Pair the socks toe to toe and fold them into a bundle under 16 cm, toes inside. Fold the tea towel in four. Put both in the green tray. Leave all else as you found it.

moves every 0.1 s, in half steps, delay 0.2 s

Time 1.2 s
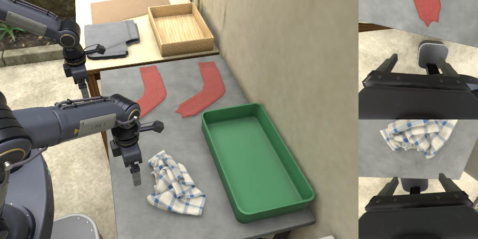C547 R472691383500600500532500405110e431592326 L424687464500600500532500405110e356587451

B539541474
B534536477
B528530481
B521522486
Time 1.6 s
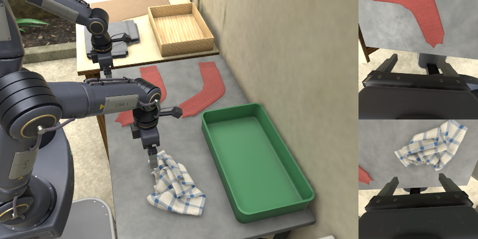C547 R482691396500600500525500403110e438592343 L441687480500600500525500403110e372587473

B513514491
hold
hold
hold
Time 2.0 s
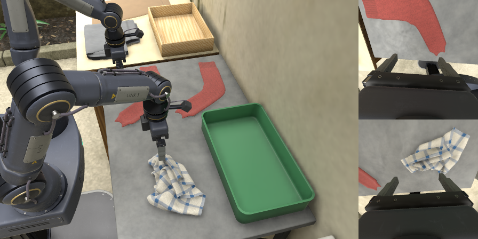C547 R486691399500600500523500403110e440592349 L446687484500600500523500403110e379587481

R505502516500512500495 L519502515501500494494
R511504535500524500489 L544506532502502488489
R515506553500530500500 L567506548502502483500
R519506564501530498484 L581506558503502481483
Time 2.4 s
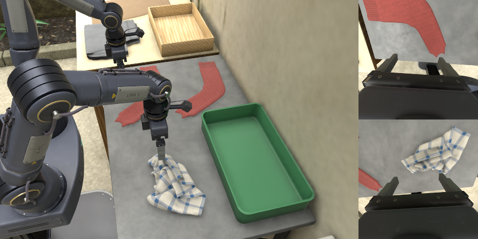C547 R487691402500600500515500401110e442593352 L450687487504600500522500403110e381588482

R521506572503528499500 L589508564503502481500
R523506577503528499495 L596510568503504481494
R523506577501528498500 L598510571504504484500
R523508577501530498495 L598508571504502484494
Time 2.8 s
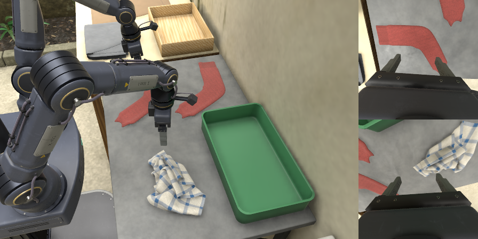C547 R491693417500600501493501400089e447597364 L469689500517599502520498402088e393591486

R523508577503530499500 L599508569503502481500
R521506576502528501494 L597508569503502481494
R521506576501528498500 L597508569503502481500
R524508575501528498495 L597508569503502481495
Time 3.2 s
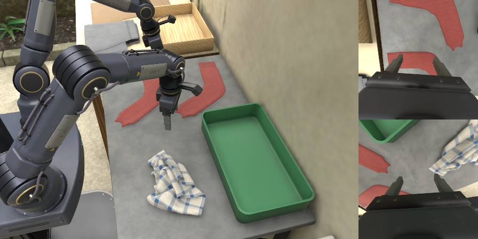C547 R496695434500600501472501404078e451604378 L490692515528596503518498402076e407599492

R523508577503530499500 L597508569505502482500
R522510575503530499495 L598506567505502482494
R521516572501528498500 L600508568503502481500
R521526572501528498495 L600512568503502481495
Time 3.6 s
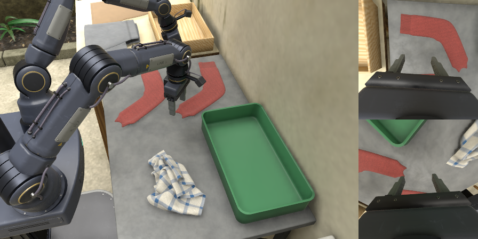C547 R502697451501600502452502412068e454613392 L510694530539592505516498401065e420611499

R519542564503530499500 L594526567503502481500
R515554553503530499494 L589540559504504479494
R512558533501528498500 L566560546503502481500
R506556519501524498495 L542570528504502484494
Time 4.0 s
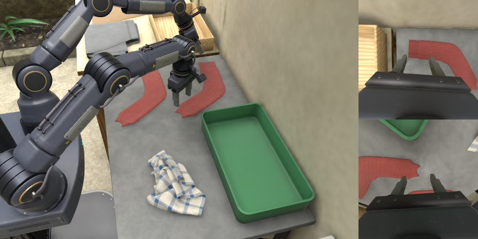C547 R506705464501600502434502425057e456629404 L530700544551586505514497401054e433632505

R501546507503514499500 L520562510
R498536499 L506550501503500495500
R499518497 L502526496
R499506497500500500500
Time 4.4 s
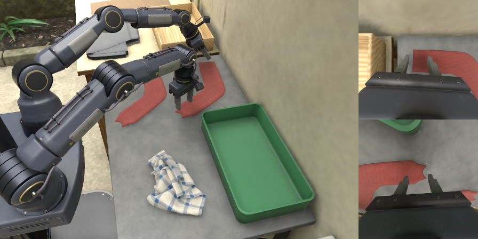C547 R507716467502600502426503433052e457636408 L536714548557582506513498401048e436645507

L498498499
R497498496
L497498496
hold
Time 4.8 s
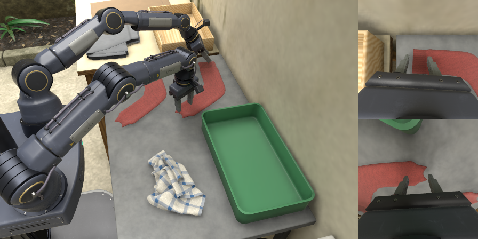C547 R507716467502600502426503433052e457636408 L537715548557582506513498401048e437646507

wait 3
L497496496
R497496496 L497494496
hold
hold
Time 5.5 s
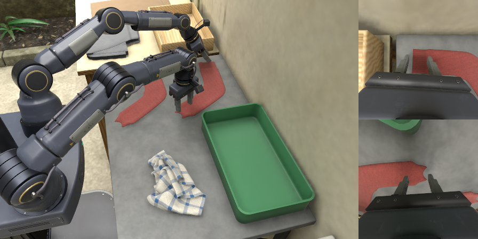C547 R507716467502600502426503433052e457636408 L536715548557582506513498401048e436645507

hold
R499518497 L497516496
R498536499 L496534495
R498546499 L495546497
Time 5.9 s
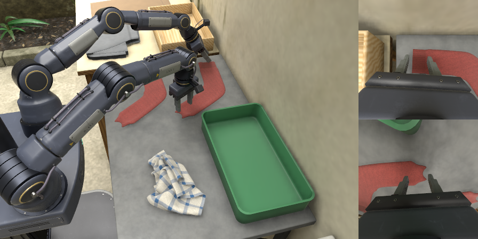C547 R507716467502600502426503433052e457637408 L537714548557582506513498401048e436646508

R498540499 L496540500
R497526496 L496524498
hold
R497506496
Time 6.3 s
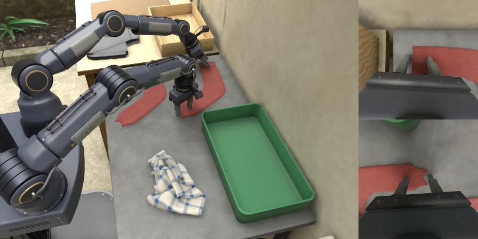C547 R507725468502600502426503433052e458640409 L536723548557582506513498401048e437650508

hold
R497506496499500502487 L497502496500500500488
R497504496 L497500496
R497502496500500500474 L497498496499500502476
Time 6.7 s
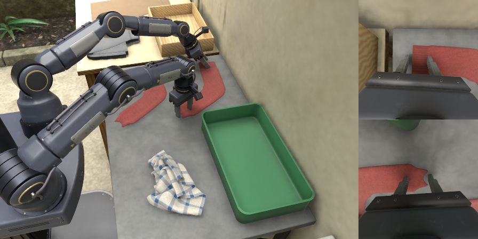C547 R507725468502600502426503433052e458640409 L536723548558581506513498401048e437650509

R501502498 L499498493
R504502502500500500461 L500498491500500500464
R504502502500500500500 L498498490500502500500
R502502501501500498490 L498498490498502499490
